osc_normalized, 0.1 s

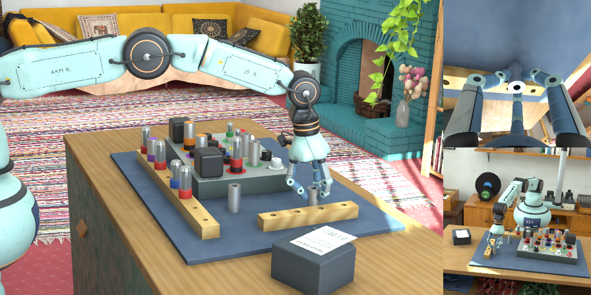R 698 -229 63, 15 -5 -99, 95 -26 16, 22, tips 0 -20 146, 15 8 146, -17 11 146. Base. Camera -72 -1504 646, 37 88 -31, 92 -38 1

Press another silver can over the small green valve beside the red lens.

[-0.003, 0.005, 0.069, 0.000, 0.000, 0.000, 0.73, 0.000, 0.000, 0.000, 0.000, 0.000, 0.000, 0.000, 0.000, 0.000, 0.000, 0.000, 0.000]
